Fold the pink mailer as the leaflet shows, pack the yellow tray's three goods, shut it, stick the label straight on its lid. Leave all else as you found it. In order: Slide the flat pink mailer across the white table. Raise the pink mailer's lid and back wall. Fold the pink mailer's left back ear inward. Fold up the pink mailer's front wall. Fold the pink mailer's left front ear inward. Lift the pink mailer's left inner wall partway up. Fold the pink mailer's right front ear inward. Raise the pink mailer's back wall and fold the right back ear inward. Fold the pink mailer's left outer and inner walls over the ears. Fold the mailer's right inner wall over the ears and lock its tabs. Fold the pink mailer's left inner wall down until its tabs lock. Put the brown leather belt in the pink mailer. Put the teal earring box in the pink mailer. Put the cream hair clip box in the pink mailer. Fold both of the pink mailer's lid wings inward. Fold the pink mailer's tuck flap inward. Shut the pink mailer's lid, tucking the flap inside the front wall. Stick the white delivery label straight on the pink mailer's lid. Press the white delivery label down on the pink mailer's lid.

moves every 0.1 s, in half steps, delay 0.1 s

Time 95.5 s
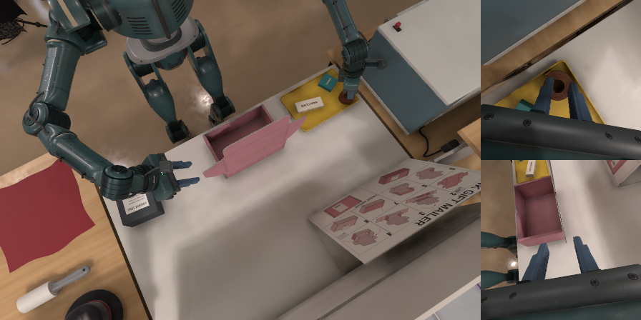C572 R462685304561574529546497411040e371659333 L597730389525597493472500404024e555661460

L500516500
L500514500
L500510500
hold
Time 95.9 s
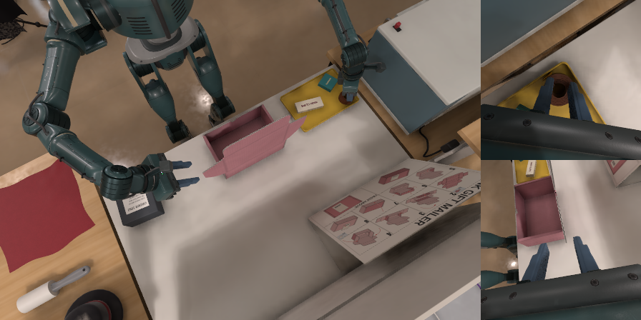C572 R462685304561574529546497411040e371659333 L597732389525597493472500404024e555662460

hold
L500506500
L500508500
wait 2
L490508503
L481508505
L475508507
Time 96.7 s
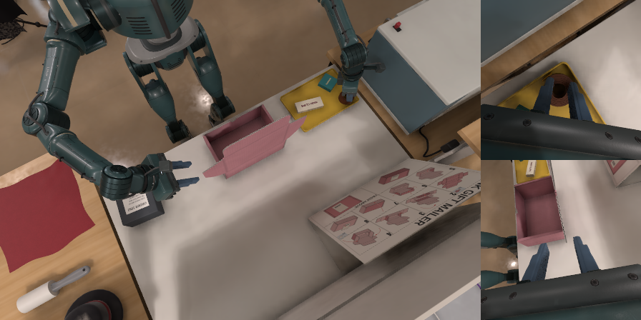C572 R462685304561574529546497411040e371659333 L595733389525596493472500404024e555662461

L476504509
L485488507
L493470503498500501540
L496462501498500501540
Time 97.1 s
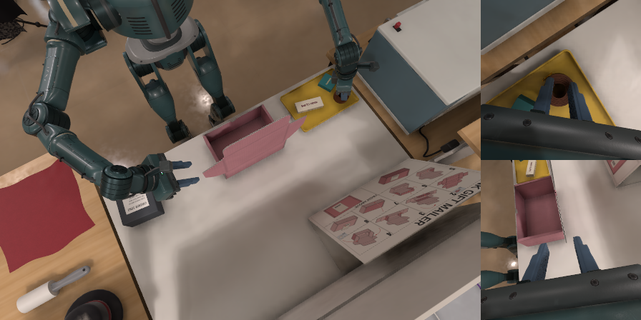C572 R462686304561574529546497411040e371659333 L592731390525597493472500404026e555661464

L491468502500500500538
L490474503
L490476503
L494484502
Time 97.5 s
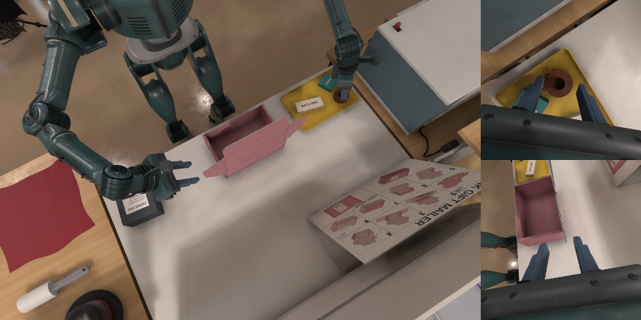C572 R462685304561574529546497411040e371659333 L590724391525596493472500404066e555659466

hold
hold
L500522500500490500500
L498542501500482500500e500506484
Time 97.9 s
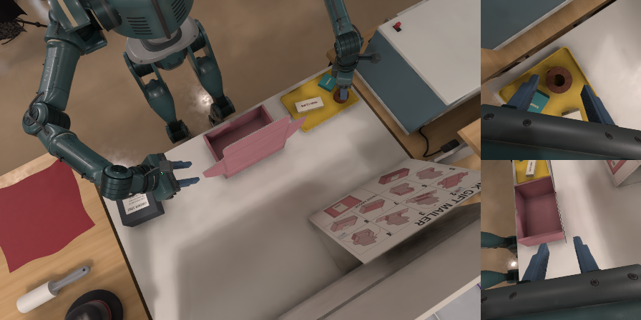C572 R462685304561574529546497411040e371659333 L589723391525596493473500404068e555660466

L498548501500486500500
L499536498500494500497
L500534500
L500532500
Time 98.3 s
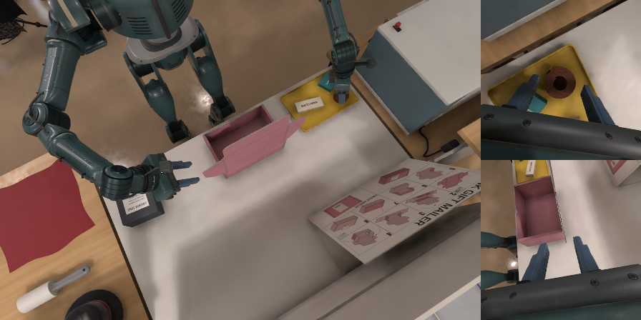C572 R462685304561574529546497411040e370659333 L589733391526597495481500402065e555661463

L500522500
hold
hold
L500500500500500500460
